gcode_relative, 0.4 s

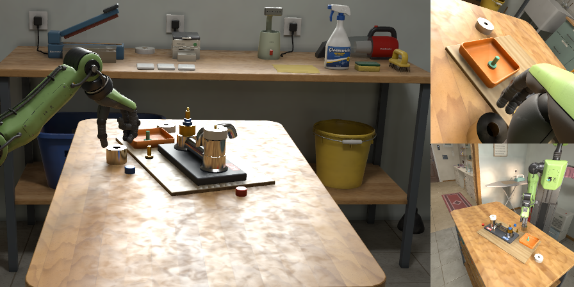R 444 -137 59, 0 0 -100, 100 7 0, 54, tips 15 12 124, 23 82 125, 7 81 126, -10 40 66. Base. Camera -503 -1512 547, 65 70 -28, 74 -67 4

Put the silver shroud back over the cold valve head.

G91 G1 X0.8 Y0.4 Z-0.7 A0.2 B0.0 C0.2 S54.7
